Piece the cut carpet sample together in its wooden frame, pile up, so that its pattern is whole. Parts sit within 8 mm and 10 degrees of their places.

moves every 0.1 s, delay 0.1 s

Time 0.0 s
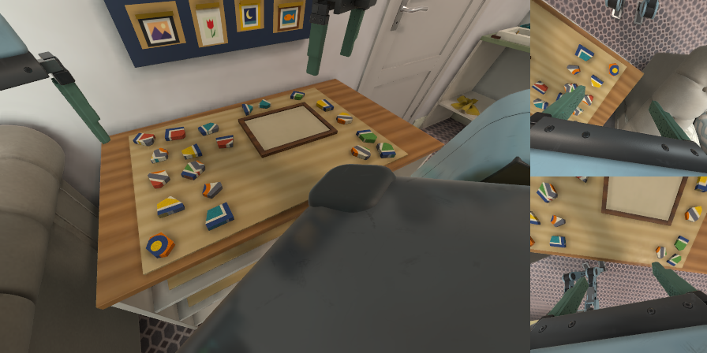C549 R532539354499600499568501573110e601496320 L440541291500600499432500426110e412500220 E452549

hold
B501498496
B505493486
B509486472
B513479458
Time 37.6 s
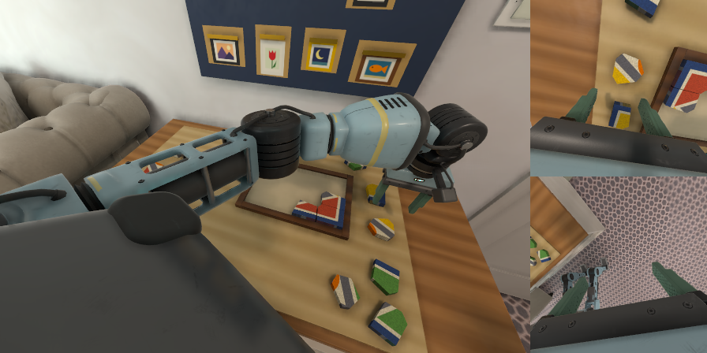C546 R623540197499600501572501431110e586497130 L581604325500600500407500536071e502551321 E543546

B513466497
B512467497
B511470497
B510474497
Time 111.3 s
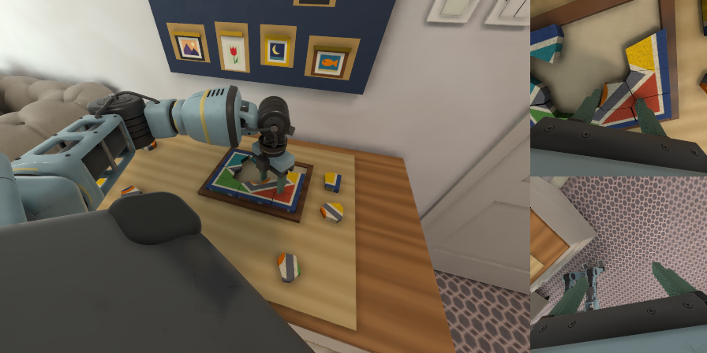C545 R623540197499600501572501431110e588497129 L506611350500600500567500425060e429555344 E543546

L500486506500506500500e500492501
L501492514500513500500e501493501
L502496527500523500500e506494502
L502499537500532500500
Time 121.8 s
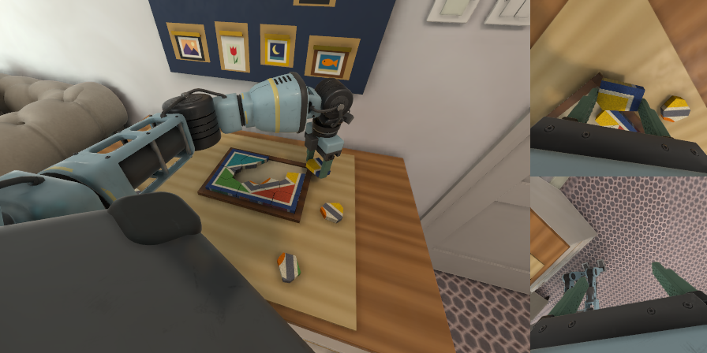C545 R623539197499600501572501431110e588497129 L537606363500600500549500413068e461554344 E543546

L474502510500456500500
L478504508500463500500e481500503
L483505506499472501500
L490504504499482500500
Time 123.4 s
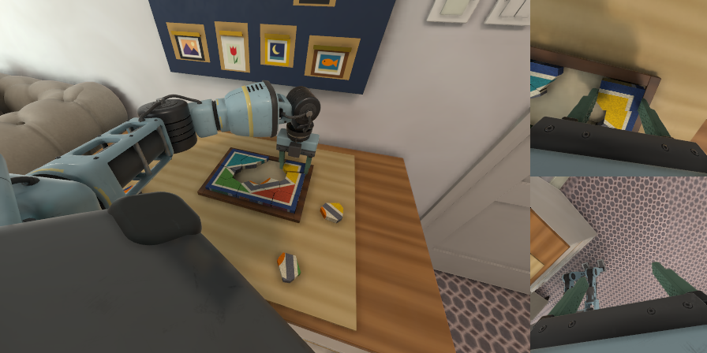C545 R623539197499600501572501431110e588497129 L525614368500600500595500468068e452557345 E543546

L502500500
hold
hold
L500500500500500500503
hold
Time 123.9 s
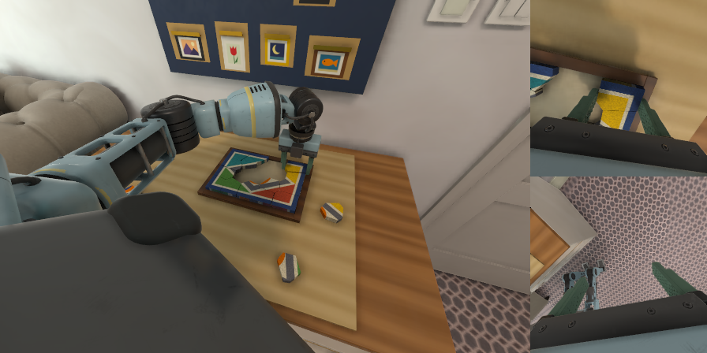C545 R623539197499600501572501431110e588497129 L526614368500600500595500468068e453557345 E543546

hold
hold
L500498500
L500491500
L500483499500500500497
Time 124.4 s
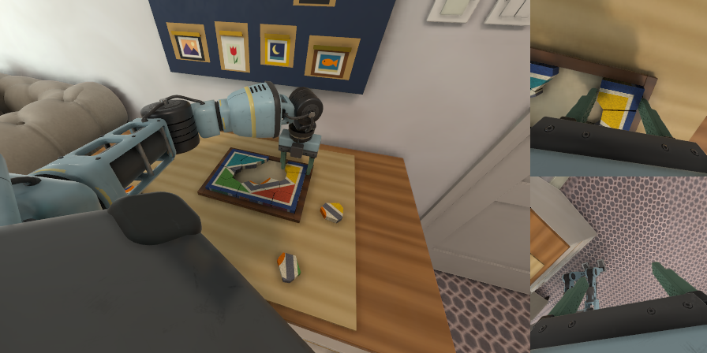C545 R623539197499600501572501431110e588497129 L526614368500600500595500468071e453557345 E543546

L498481492500501500500
L497483483500503500500
L496490471500505500500
L494496459500507500500
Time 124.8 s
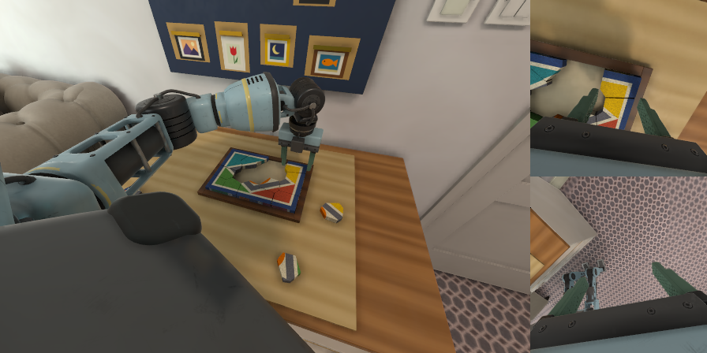C545 R623539197499600501572501431110e588497129 L525606364500600500594500466068e451555345 E543546

L492501449500508500500
L492501442500509500497
L492501440499510501500e494501500
L491500438499510501500
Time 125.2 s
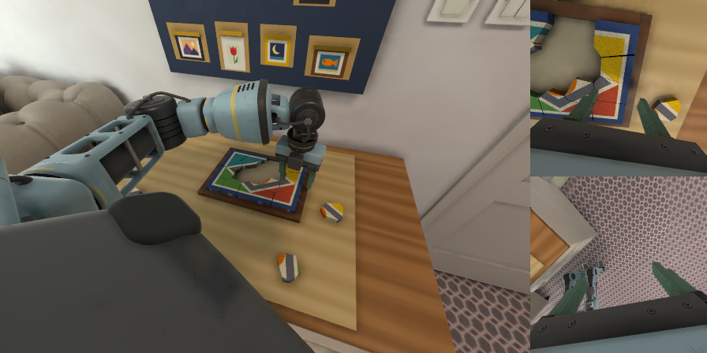C545 R623539197499600501572501431110e588497129 L522605344500600501590500456066e445556345 E543546

L491500438499510500500
L491501438499510500500
L492503440499510500500
L493505441500510501500
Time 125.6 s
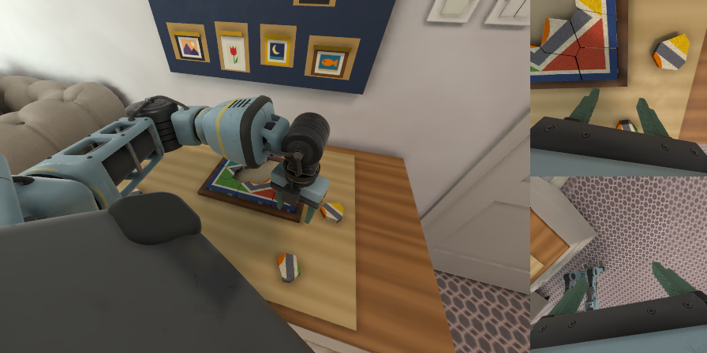C545 R623539197499600501572501431110e588497129 L518605315500600500581500441065e448558345 E543546

L494506451500508501500
L495507463499506500500
L496506477499504500500
L498505488
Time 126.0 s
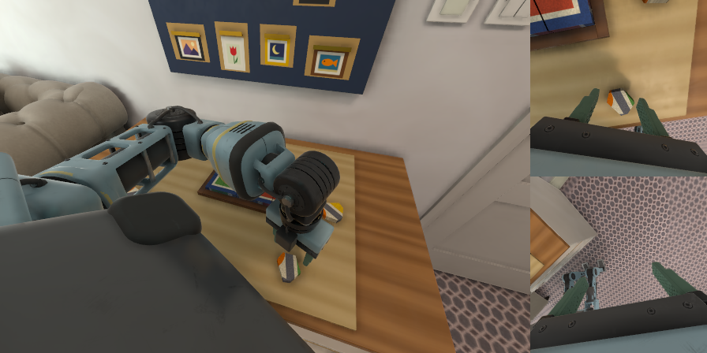C545 R623539197499600501572501431110e588497130 L515608297500600500574500433065e454562344 E543546

L500502495
Le500497501
L500500500
hold
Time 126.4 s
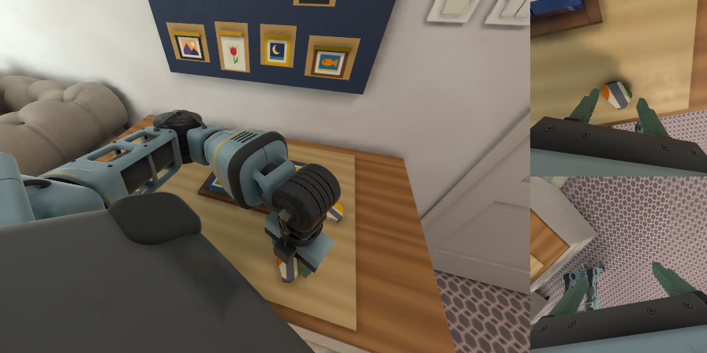C545 R623539197499600501572501431110e588497129 L515609294500600500573500432065e456562343 E543546

L500502500
L500508501
L500515501500501500497
L500517501
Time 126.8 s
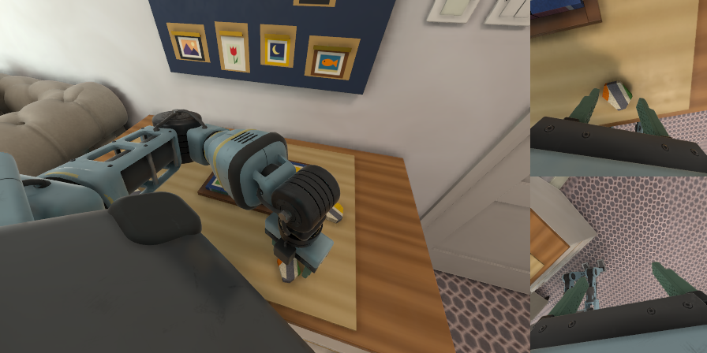C545 R623540197499600501572501431110e588497129 L515610294500600500573500432065e456563343 E543546

L500515500
L500509500
hold
hold
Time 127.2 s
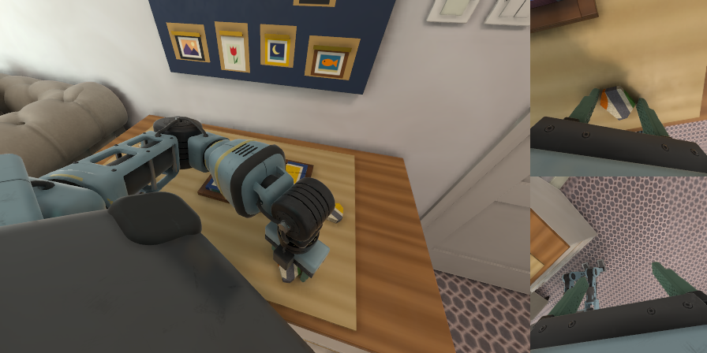C545 R623540197499600501572501431110e588497129 L515616294500600500573500431065e455566342 E543546

L500500500500500500497
hold
L500500500500500500497
hold
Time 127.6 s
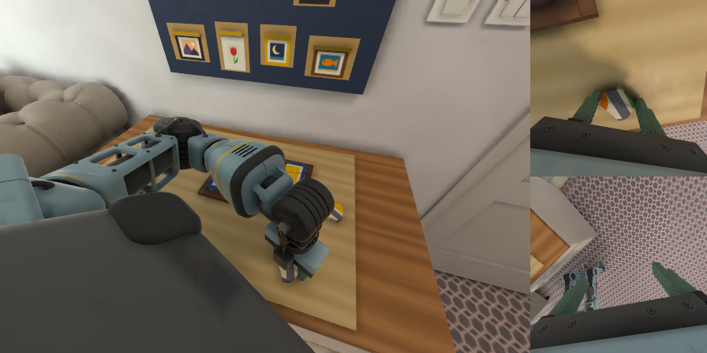C545 R623540197499600501572501431110e588497129 L515616294500600500573500431059e455566342 E543546

L500498500500500500497
L500492500
L499485501
L497481505500506500500
